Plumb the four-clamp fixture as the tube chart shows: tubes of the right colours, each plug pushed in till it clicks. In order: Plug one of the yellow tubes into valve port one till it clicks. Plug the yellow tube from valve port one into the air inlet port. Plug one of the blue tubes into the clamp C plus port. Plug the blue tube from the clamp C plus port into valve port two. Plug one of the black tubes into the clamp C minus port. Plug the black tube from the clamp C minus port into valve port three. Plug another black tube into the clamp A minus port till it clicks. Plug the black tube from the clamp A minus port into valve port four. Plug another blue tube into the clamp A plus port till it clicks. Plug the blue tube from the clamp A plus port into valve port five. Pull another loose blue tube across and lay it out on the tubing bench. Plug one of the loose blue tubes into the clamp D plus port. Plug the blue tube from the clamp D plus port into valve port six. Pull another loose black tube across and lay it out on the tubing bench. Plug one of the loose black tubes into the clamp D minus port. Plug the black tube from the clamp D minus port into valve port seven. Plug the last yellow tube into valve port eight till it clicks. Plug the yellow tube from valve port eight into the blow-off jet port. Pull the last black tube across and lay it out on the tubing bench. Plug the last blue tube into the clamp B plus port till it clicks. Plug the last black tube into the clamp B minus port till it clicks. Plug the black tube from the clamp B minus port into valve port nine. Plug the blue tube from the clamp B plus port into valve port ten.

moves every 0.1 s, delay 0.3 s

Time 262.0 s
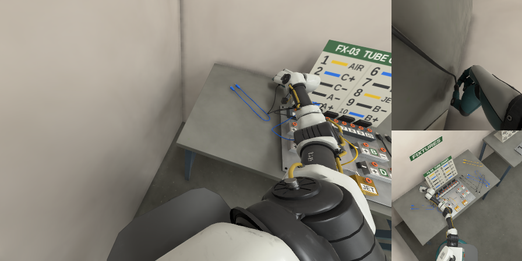C557 R636613414557562554431500573002t517534606i519558608m507545563r490541557l479541551e597576297 E473548

R499500498t500503499i500496498r500501500
Rt499500500i500499500r500499501l500499501
R499498497t500498500i500502500
Rt500496501i500504500
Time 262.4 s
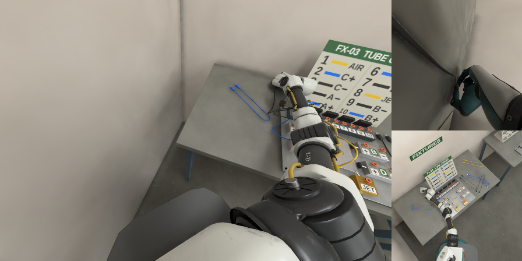C557 R636616414557562554431500573002t518534606i519558608m507545563r490543556l478542551e597577297 E473548

hold
Rt500498500i500503500m500500501
Rt500501499i499502499m500499505r500499502l500500503
Rm500499506r500499506l501499503
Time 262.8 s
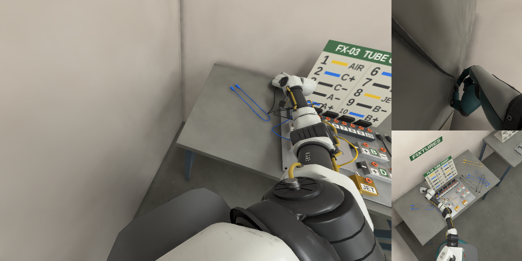C557 R636616414557562554431500573006t517532606i519560608m507545563r490542557l478541552e596577297 E473548

Rt500501500m500500506r500499506l501499506
Rm499500506r500499504
R497499497m499500505r500500502l500499504
R496500495r500500502l500500502
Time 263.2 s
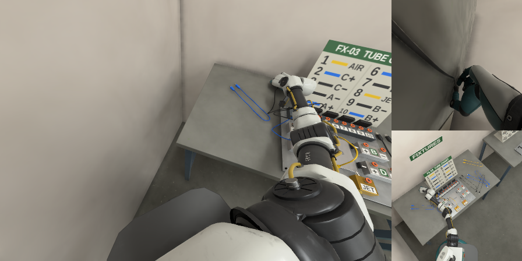C557 R636616414557562554431500573007t517532606i518563607m507544569r490540562l479540555e596577297 E473548

R495501494m500500502r500500502
Ri500499500r500500502
hold
Rt501500500
